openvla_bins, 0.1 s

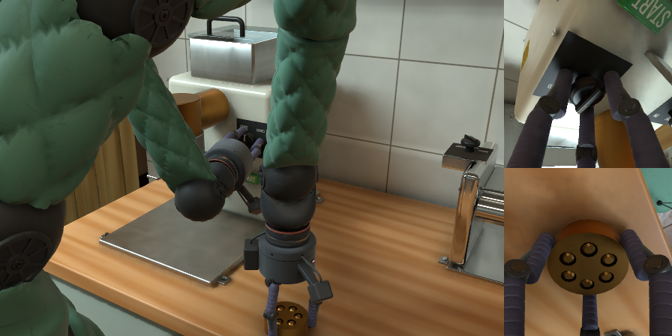R 52 234 804, 1 93 38, -54 32 -78, 66. L -10 -50 1010, 28 -38 88, -46 75 47, 34. Camera 538, -1 -92 -38

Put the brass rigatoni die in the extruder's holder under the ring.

130 115 125 128 128 128 142 128 128 128 122 132 120 52
